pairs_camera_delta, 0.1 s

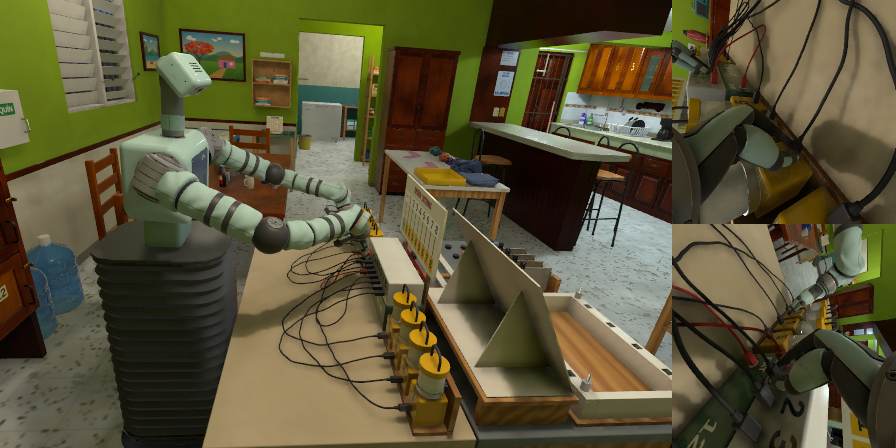R 101 105 1259, 36 85 38, -8 -37 92, 4, tips 13 28 105, 14 51 106, 6 37 52. L 73 72 1539, 35 78 52, -7 -53 84, 4, tips 13 -28 105, 14 -51 106, 5 -38 52. Base. Camera 676, 6 -93 -37

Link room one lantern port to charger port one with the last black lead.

R: position x=+0 y=+0 z=+0 rotation rx=+0.0 ry=-0.1 rz=+0.0 grip=+2 thumb thumb_x=+1 thumb_y=-1 thumb_z=+0 index index_x=-1 index_y=+3 index_z=+0 middle middle_x=+0 middle_y=+0 middle_z=+0 | L: position x=+0 y=-1 z=-1 rotation rx=+0.0 ry=+0.0 rz=+0.1 grip=+2 thumb thumb_x=+1 thumb_y=+2 thumb_z=+0 index index_x=-1 index_y=-2 index_z=+0 middle middle_x=+0 middle_y=+0 middle_z=+0 | base forward=+0 left=+0 turn_left=+0.0
